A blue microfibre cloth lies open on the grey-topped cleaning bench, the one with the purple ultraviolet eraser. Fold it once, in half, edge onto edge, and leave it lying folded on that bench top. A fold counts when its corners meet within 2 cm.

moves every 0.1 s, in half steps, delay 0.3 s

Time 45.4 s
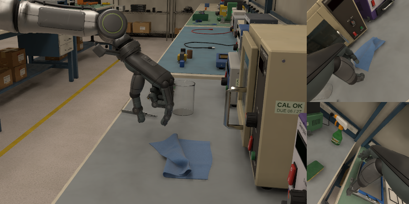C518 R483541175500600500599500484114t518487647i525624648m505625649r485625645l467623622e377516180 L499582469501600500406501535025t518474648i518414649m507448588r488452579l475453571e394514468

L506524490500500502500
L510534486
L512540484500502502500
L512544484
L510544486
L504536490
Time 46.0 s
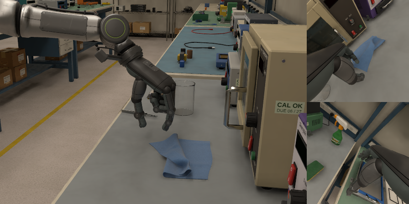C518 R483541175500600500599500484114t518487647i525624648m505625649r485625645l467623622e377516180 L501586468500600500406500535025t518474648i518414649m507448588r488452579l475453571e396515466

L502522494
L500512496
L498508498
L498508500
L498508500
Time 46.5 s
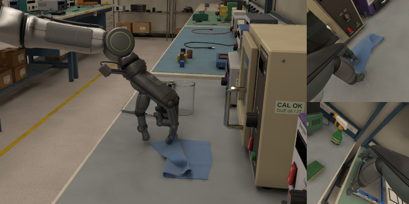C518 R483541175500600500599500484114t518487647i525624648m505625649r485625645l467623622e377516180 L502594466500600500407500535025t518474648i518414649m507448588r488452579l475453571e400519461

hold
hold
hold
L498504498t500498500i499500500
L500504498t500495500i500504500
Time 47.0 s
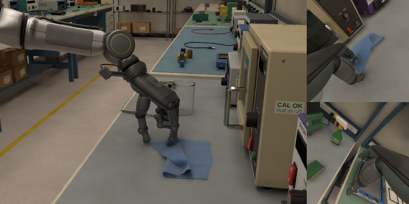C518 R483541175500600500599500484114t518487647i525624648m505625649r485625645l467623622e377516180 L503594466500600500407500536024t518474648i518415649m507448588r488452579l475453571e400520460

L504504496
L506504496t500495500
L506504496t500495500i500504500
L506504496
L506506496t500495500i500503501
L506506496t500495500i500503501
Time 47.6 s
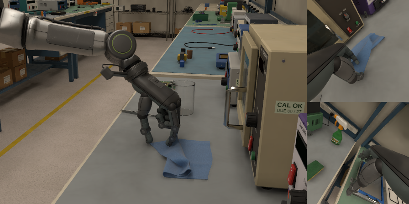C518 R483541175500600500599500484114t518487647i525624648m505625649r485625645l467623622e377516180 L504594465500600500407500536018t518470648i518419649m507448588r488452579l475453571e401520460

L506506496t500495500i500503501
L506506496t500495499i500504500
L504506496t499494499i500504500
L504506496i500504500
L504504496t500496500i500503500
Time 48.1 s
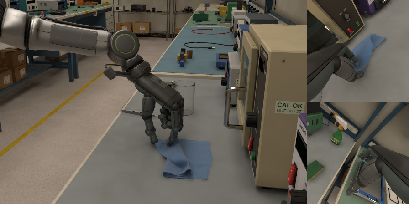C518 R483541175500600500599500484114t518487647i525624648m505625649r485625645l467623622e377516180 L506594465500600500407500536008t518464648i519427649m507448588r488452579l475453571e404520458

L502504496t500497501i500503501
Lt500497501i500503501
L500506498t500495500i500503501
Lt500493499i500505500
L498502498500498500500t500492499i501506499
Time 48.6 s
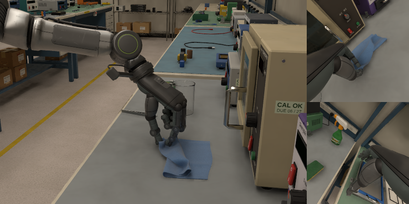C518 R483541175500600500599500484114t518487647i525624648m505625649r485625645l467623622e377516180 L507594464500600500407500535000t518459648i519434649m507448588r488452579l475453571e405520458

L498482500500492500500i501506499
L498460500500482498500t500493499
L502438500500470498500t501492497i501508497m500500499r500500499
L504426500500462496500t501484495i502514495m500500496r500500497l500499497
L506428498500456494500t502479492i504520492r500500496l501500497
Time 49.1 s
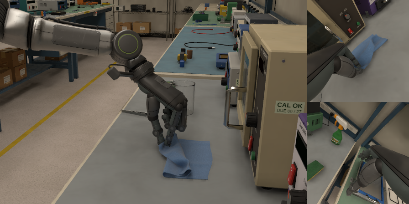C518 R483541175500600500599500484114t518487647i525624648m505625649r485625645l467623622e377516180 L508593464500600500405500532000t518455649i520438650m507448588r488452579l475453571e404520458

L510434498500454494500t502478493m500500496l501499497
L512444496500454494500m500500496r500500497l501499497
L514450496500454494500m500500496r500500497
L514460498500454492500t501477493m500500496r500500497l500500497
L518468498500454490500m500500496r500499497l500500497
